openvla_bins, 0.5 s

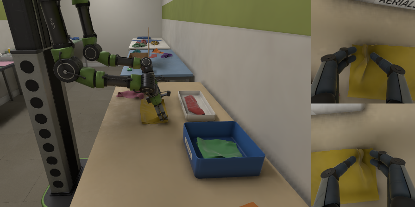R 42 67 1069, 38 84 39, 5 41 -91, 32, tips 0 -25 145, 12 23 146, -12 24 147. L 25 -34 1298, 37 84 39, 5 40 -91, 31, tips 0 25 145, 12 -24 147, -12 -24 146. Base. Camera 524, 0 -91 -40

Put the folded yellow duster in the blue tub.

128 127 126 127 128 129 61 128 129 128 128 128 128 128 127 128 128 126 129 127 128 129 62 128 128 128 128 128 128 128 129 128 128 128 128
